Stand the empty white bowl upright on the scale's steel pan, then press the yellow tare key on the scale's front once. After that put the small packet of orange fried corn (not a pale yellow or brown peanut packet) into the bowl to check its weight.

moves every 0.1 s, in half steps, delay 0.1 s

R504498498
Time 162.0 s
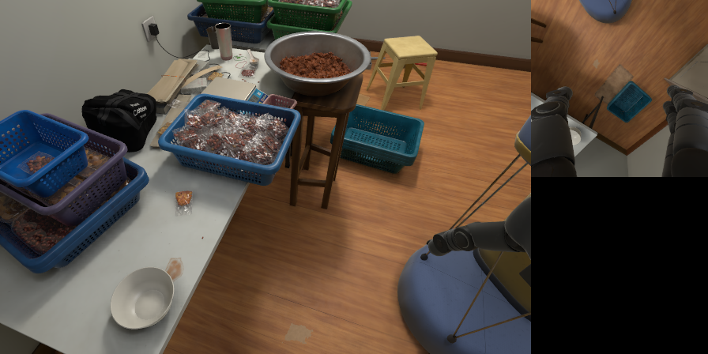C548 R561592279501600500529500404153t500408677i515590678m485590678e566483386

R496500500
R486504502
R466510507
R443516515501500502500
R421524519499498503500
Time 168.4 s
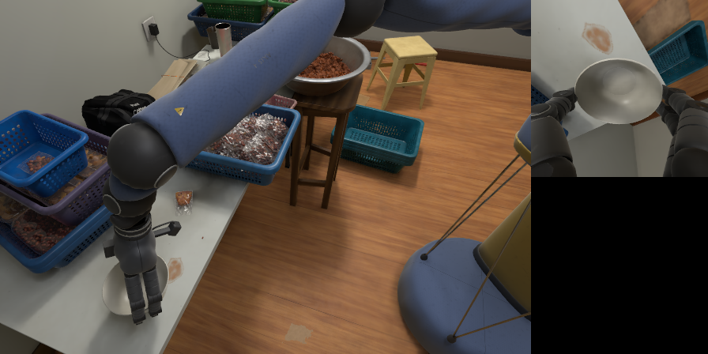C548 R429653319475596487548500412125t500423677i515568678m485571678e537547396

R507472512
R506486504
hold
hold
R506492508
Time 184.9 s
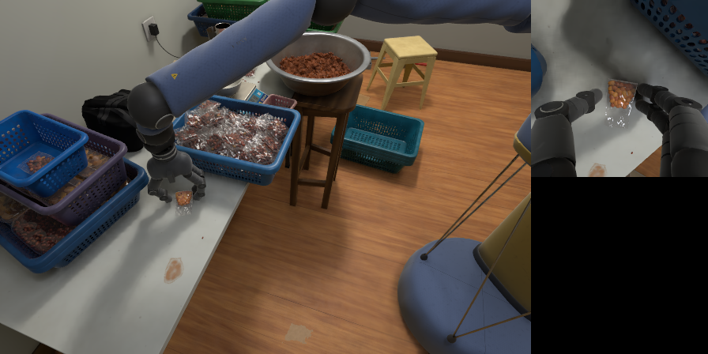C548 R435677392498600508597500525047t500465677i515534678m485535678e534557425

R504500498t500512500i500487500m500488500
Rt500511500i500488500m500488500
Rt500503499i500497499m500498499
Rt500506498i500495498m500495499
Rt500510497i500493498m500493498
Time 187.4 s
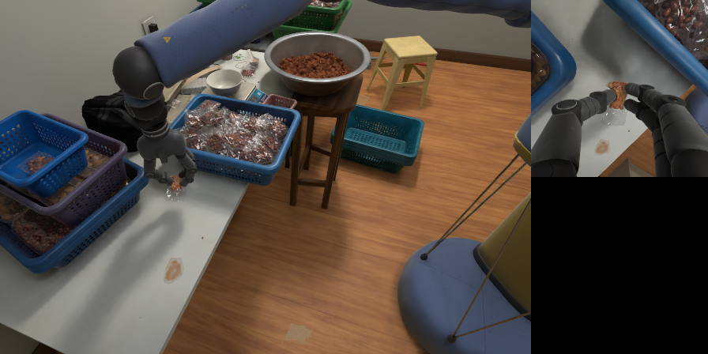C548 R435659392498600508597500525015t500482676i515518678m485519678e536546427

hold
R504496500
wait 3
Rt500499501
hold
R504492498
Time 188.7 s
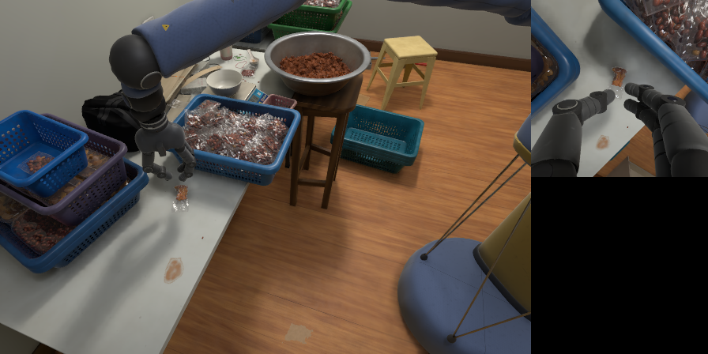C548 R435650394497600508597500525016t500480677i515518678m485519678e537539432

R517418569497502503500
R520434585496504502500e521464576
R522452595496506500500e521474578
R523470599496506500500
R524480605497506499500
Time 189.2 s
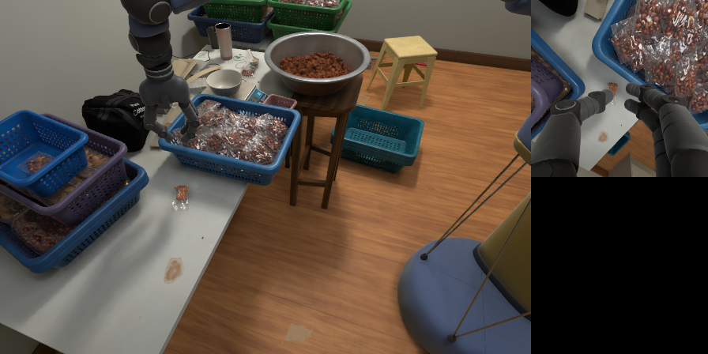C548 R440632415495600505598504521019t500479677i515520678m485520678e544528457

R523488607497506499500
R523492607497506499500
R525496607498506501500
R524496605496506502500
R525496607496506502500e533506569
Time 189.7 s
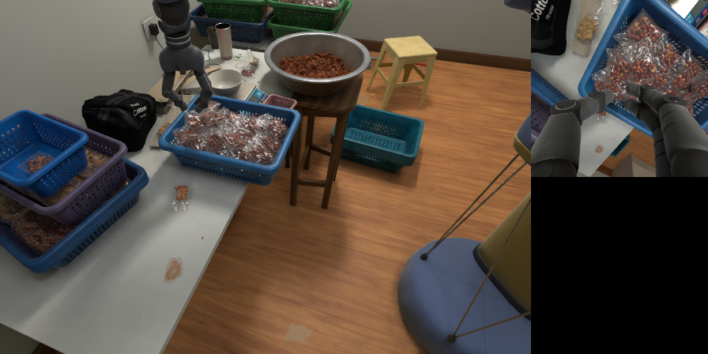C548 R445631444495600502599505515019t500479677i515520678m485520678e554528481

R525496607496504502500
R524494605496504502500
R525498607498506501500
R525498607498506501500
R524496605497504503500
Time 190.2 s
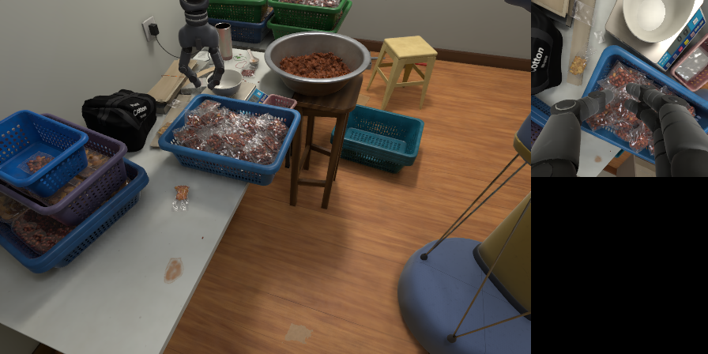C548 R451631474493600499599507510019t500479677i515520678m485520678e564530500

R525494607497504503500
R524500605498504501500e525512535
R523508603501504497500
R521520593503506492500
R517538573506506489500
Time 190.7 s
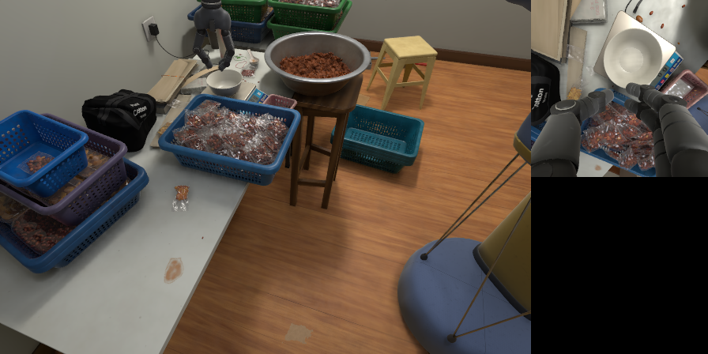C548 R458634506494600497600506505019t500479677i515520678m485520678e571534510

R511544547506506489500
R507536521
R504520505
R504506500502500499500
hold
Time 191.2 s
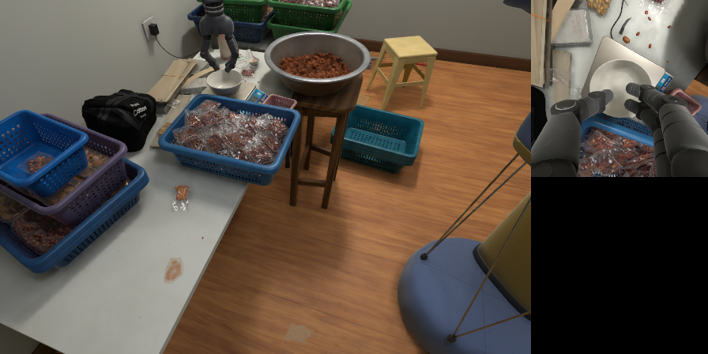C548 R459643513500600499600500503019t500479677i515520678m485520678e568538507

hold
hold
hold
R503486492t500498500i500502500m500502500
R503474486t500490500i500510500m500510500
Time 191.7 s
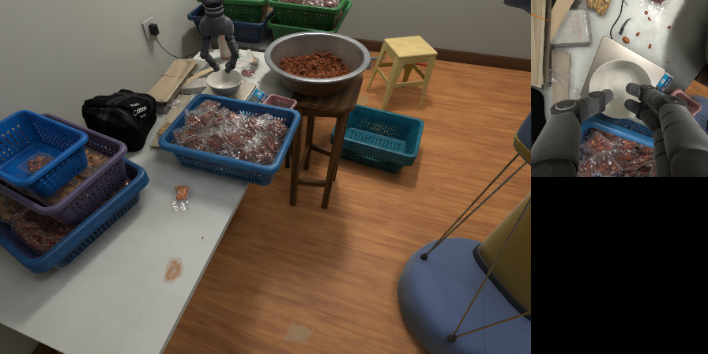C548 R459642512500600500600500503019t500478677i515520678m485520678e568537507

R499456470500498504500t500482500i500518500m500518500
R496446454499494507500t500481500i500519500m500519500
R494450429498490512500
R490462407497488514500m500507500e511484506
R488478397502490510500i500503500
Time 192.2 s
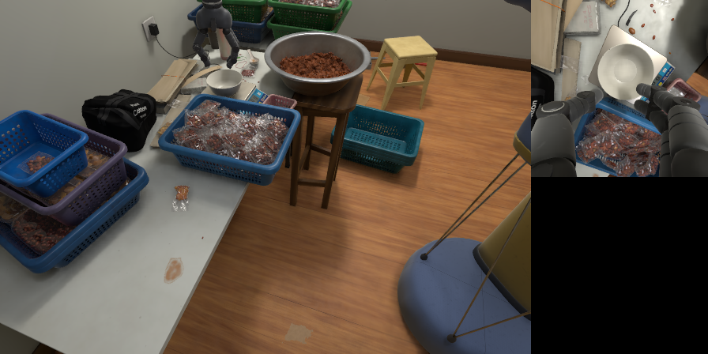C548 R457632500493600499599507508059t500458677i515540678m485540678e572531510

R485488391506492504500
R485496389509494501500
R487498389509494501500
R487498391508494499500e457488431
R488496392508494499500
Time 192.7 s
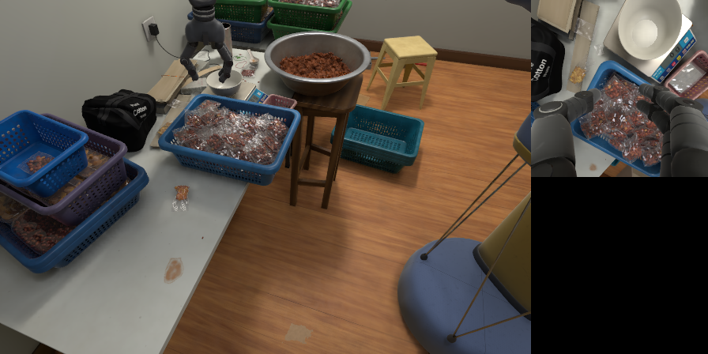C548 R452630470490599505598509516062t500457677i515541678m485541678e563527496

R487496391509492501500
R488498392507492501500
R485498391507492501500
R485498391507492501500
R487498391508492503500e461496410
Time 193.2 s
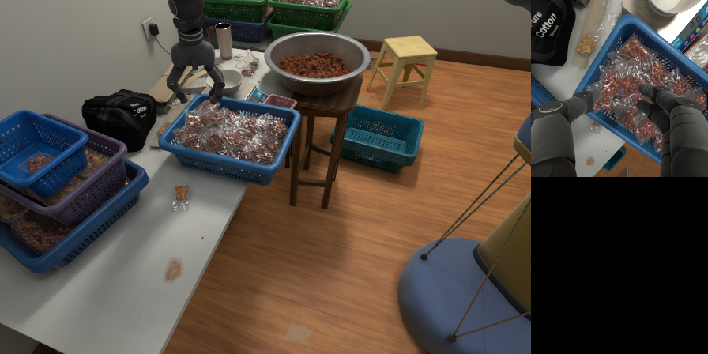C548 R448630441489599512597508523062t500457677i515541678m485541678e552525475

R487496391508492503500e463496405
R486496393508492503500e463502400
R486502393507494501500
R487514395505494502500
R487526399
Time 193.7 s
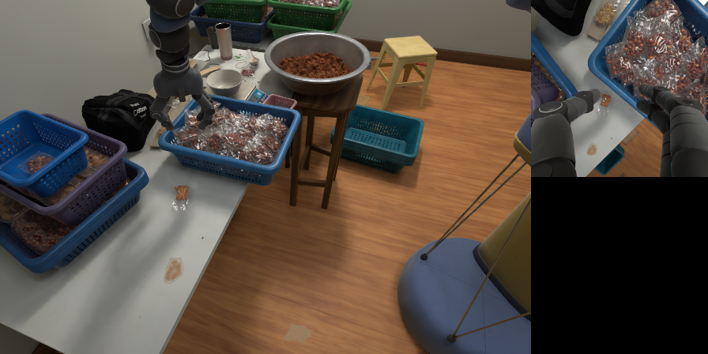C548 R443631412487597519595507530062t500457677i515541678m485541678e544524450

R487544410503498501500
R488564423502500499500
R491584447501500497500
R493594473501502497500
R496590491502502499500e485562459
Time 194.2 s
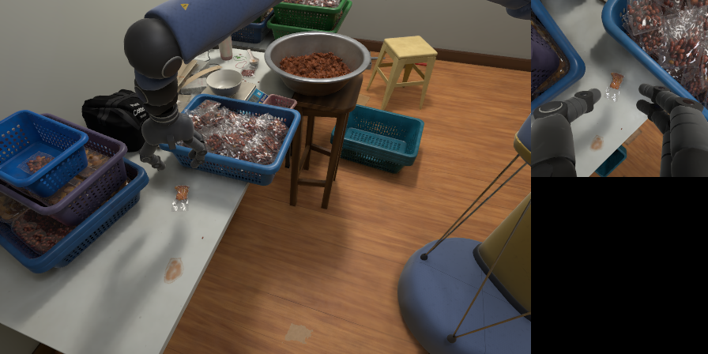C548 R439649392488597521595505531062t500457677i515541678m485541678e537538430

R500576500502502499500e490554470
R503548501
R503530501
R501508502
hold
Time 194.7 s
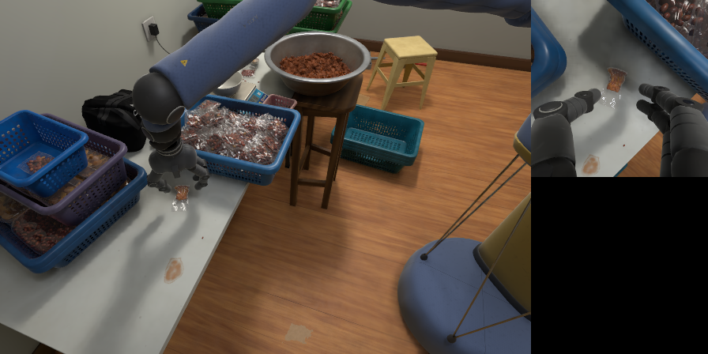C548 R438665392490597522595503530062t500457677i515541678m485541678e536546426

hold
hold
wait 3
R503498501
hold
hold
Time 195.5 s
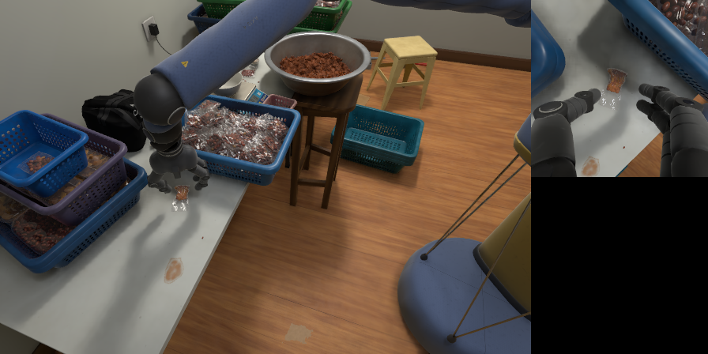C548 R438665392490597522595504530062t500457677i515541678m485541678e536546427

hold
R502502504499498498500t500502500i500499500m500499500
R499512507497498499500t500505498i500496499m500496499
R493524514495498498500t500502500i500499500m500499500
R489532520493498494500t500504499i500496499m500496499
R490532517t500501500i500499500m500499500
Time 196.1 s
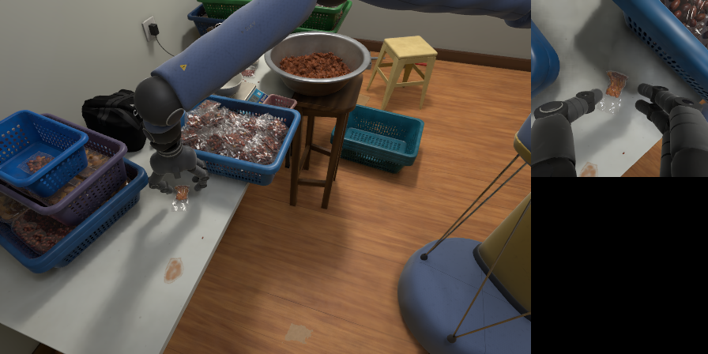C548 R436671395492598519595502531057t500460676i515539678m485539678e535551427

R496528510497500499500t500504500i500497500m500497500
R500520506t500506501i500494501m500494501
R500514506t500511500i500489500m500489500
Rt500512500i500488500m500488500
Rt500512500i500488500m500488500
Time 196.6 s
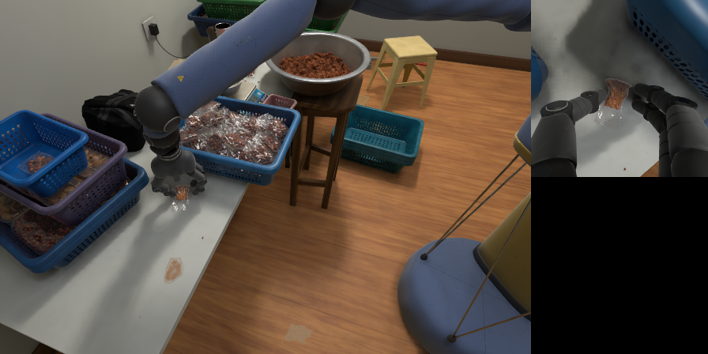C548 R435677397493598517595501531035t500471677i515529678m485529678e535555427

Rt500503500i500493500m500493500
Rt500503499i500497499m500498499
Rt500507498i500495499m500496499
Rt500508498i500495499m500495499
hold
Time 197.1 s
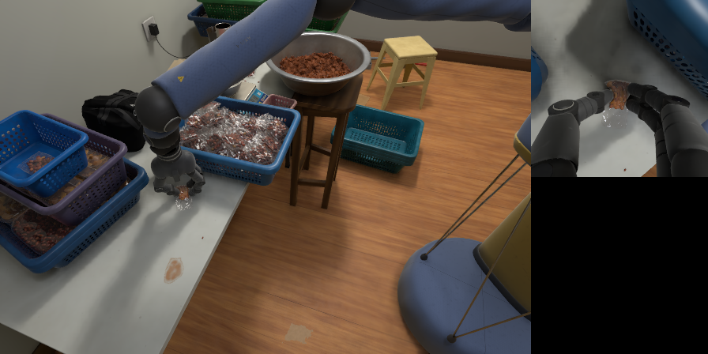C548 R435677397493598517595501531018t500481675i515520677m485521677e535555427

Rt500505499i500496499m500496499
Rm500496499
Rt500504499i500496499
Rt500504499m500496499
hold
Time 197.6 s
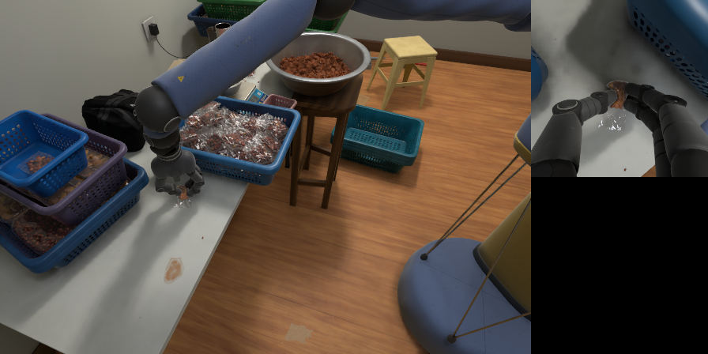C548 R435677397493598517595501531010t500485675i515517677m485517677e535555427

hold
R504496498m500498500
R504488498t500501500i500499500m500499500
R505476496t500499500
R506460493t500499501i500500501
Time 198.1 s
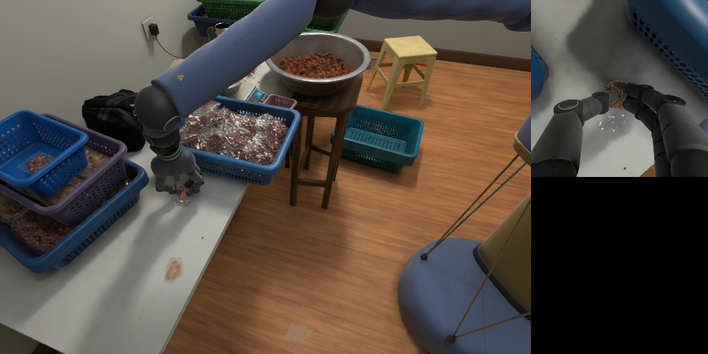C548 R435675397493598517595502531008t500486675i515516677m485517677e535554428

R509448490t500498501i500501501m500500501
R510436487m500501501
R510432487
R507444491
R506466493t500499501
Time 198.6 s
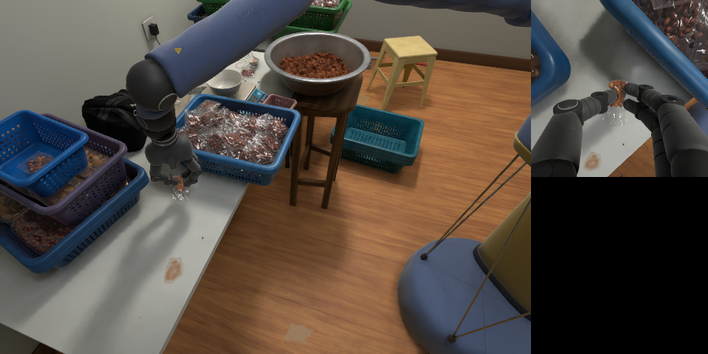C548 R437660394492598517595502531011t500484676i515517678m485517678e536544429

R505484496
R503492497
hold
hold
hold
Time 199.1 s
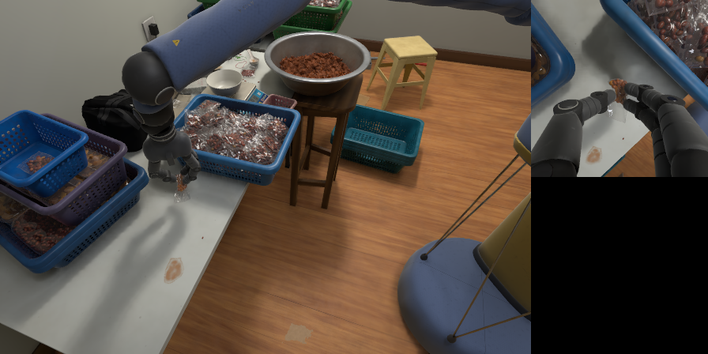C548 R437658394493598517595501531012t500483677i515517678m485517678e536543429

Rt500498500i500501500m500501500
hold
Rt500498500
hold
hold
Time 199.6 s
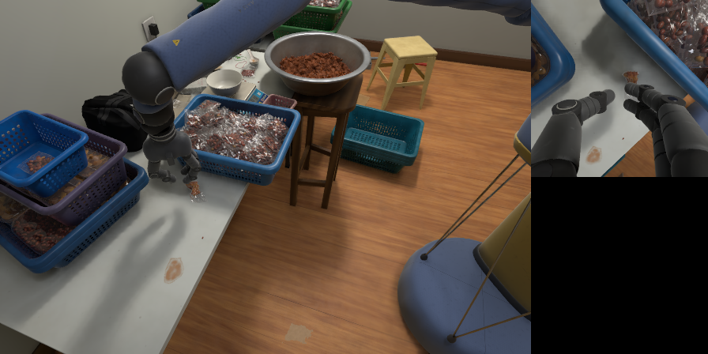C548 R437658394493598517595501531015t500481677i515518678m485518678e536543429

hold
hold
hold
hold
hold
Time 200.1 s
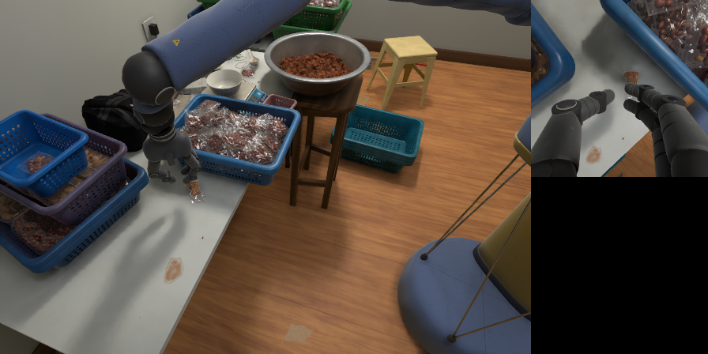C548 R437658394493598517595501531015t500481677i515518678m485518678e536543429

hold
hold
hold
hold
hold
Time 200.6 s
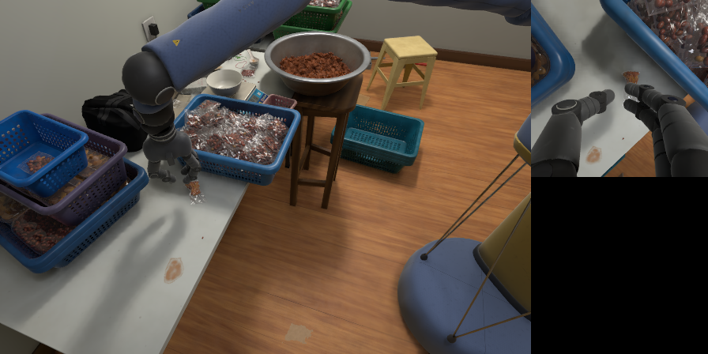C548 R437658394493598517595501531015t500481677i515518678m485518678e536543429

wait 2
R505502502500502500500t500496500i500504500m500503500
R508508503498508501500t500488500i500512500m500512500
R510512504498516501500t500480500i500520500m500520500
R509512505496522500500t500480500i500520500m500520500
R509512505495526498500t500487500
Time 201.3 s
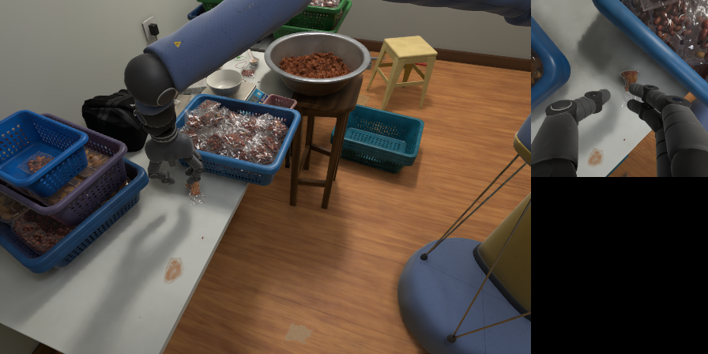C548 R438661394494598517597502523043t500466677i515531678m485532678e536546430

R511514506495526498500
R510514504496526500500
R509512507496526500500
R510512504495526498500
R510512504495524498500
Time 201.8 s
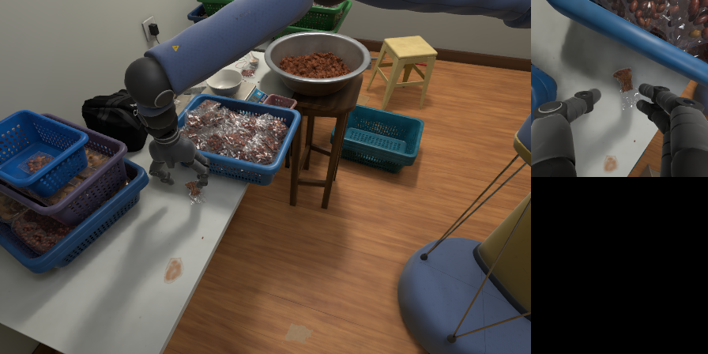C548 R440665396499599513600501498062t500457677i515541678m485541678e535551432

R509512505497518499500
R508508503498510501500
R507504501
hold
hold
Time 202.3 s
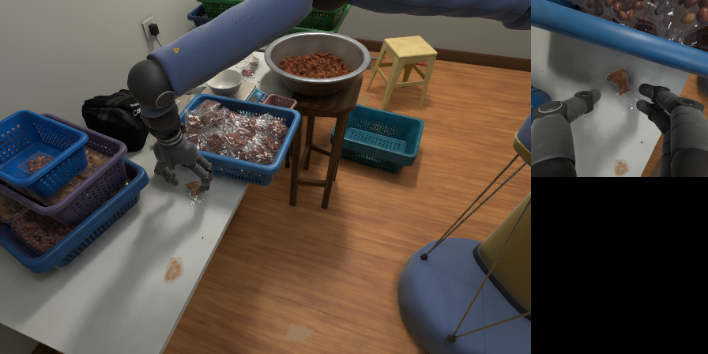C548 R441668397501599510599500486062t500457677i515541678m485541678e535553435

hold
R503504503
R504510505
R504520509497498499500
R504526509e498520501
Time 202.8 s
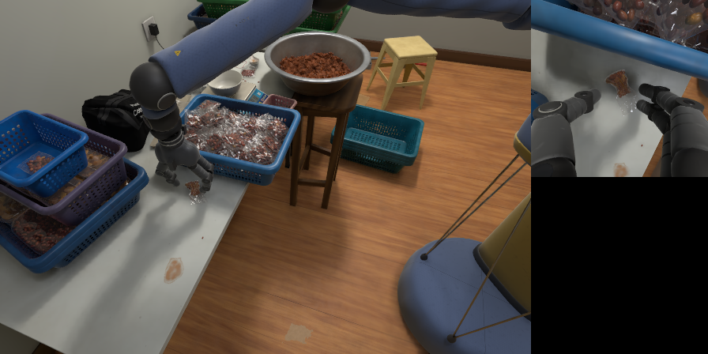C548 R441671398501600510599500487062t500457677i515541678m485541678e535555435

R504524509498498501500
R502518506t500504500i500496500m500496500
R504514505t500505500i500495500m500495500
R503512503t500505500m500495500
Rt500505500i500495500m500495500
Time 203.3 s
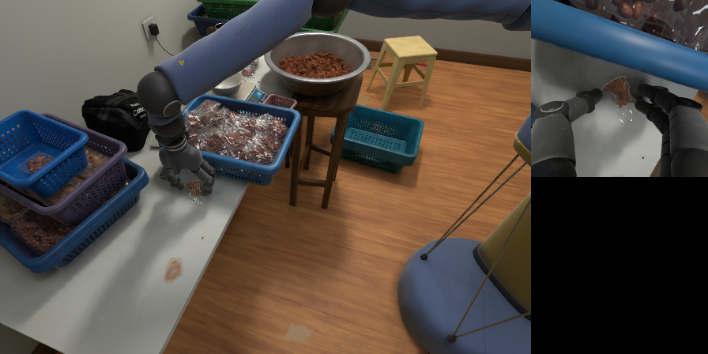C548 R441677400501600509599500488054t500461677i515538678m485537678e535558437

Rt500505500i500495500m500495500
Rt500506500i500495500m500495500
R503498501t500506500i500495500m500495500
Rt500506500i500495500m500495500
Rt500506500i500495500m500495500
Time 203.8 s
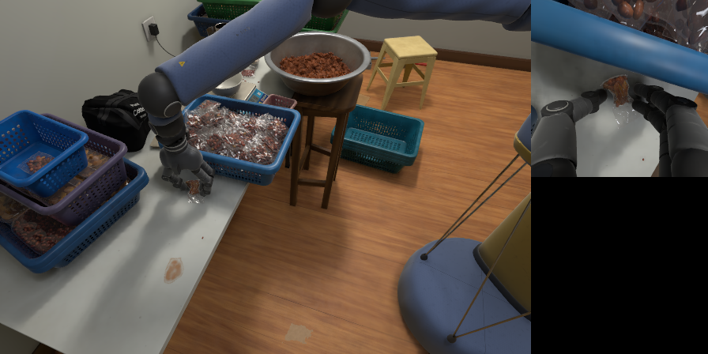C548 R441678400501600508599500488039t500470677i515530678m485532678e535558437

Rt500506500i500495500m500495500
Rt500506500i500495500m500496500
Rt500506500i500495500m500496500
Rt500506500i500495500m500496500
Rt500506500i500495500m500496500
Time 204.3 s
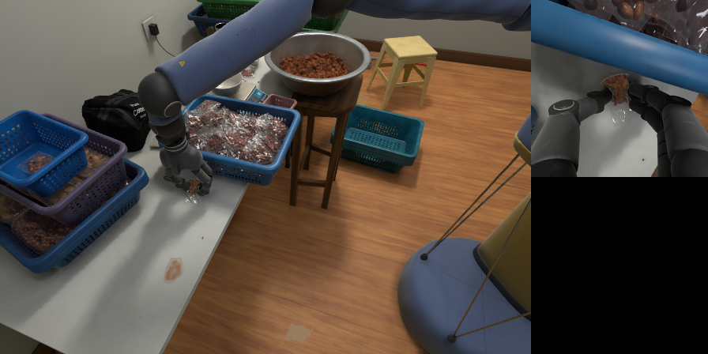C548 R441678400501600508599500488025t500478677i515523678m485527678e535558437

Rt500506499i500495500m500496500
Rt500506499i500495500m500496500
Rt500505500i500495500m500496500
Ri500495500m500496500
Ri500494500m500495500
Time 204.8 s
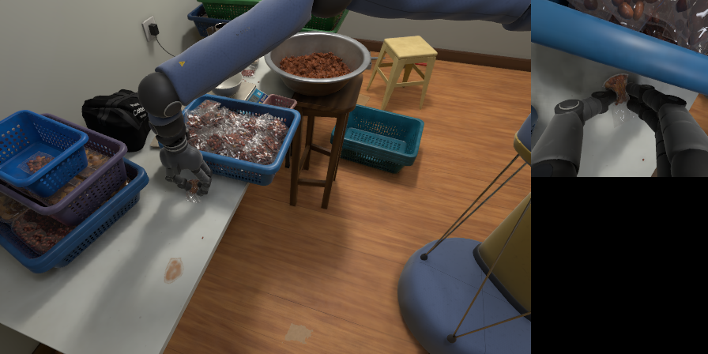C548 R441678400501600508599500488014t500485677i515518678m485523678e535558437

hold
Rm500495500
Ri500497499m500495500
Rm500495500
R503490497m500495500
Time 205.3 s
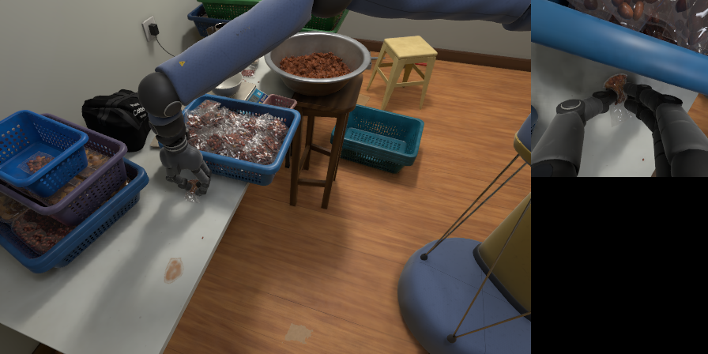C548 R441677400501600508599500488009t500485677i515515679m485518678e535558437

R502480495m500495500
R502464488t500504498i500497499m500498499
R502452484t500507497i500495498m500497498
R501438482t500508497i500494498m500497498
R501434480t500506498i500495498m500498499
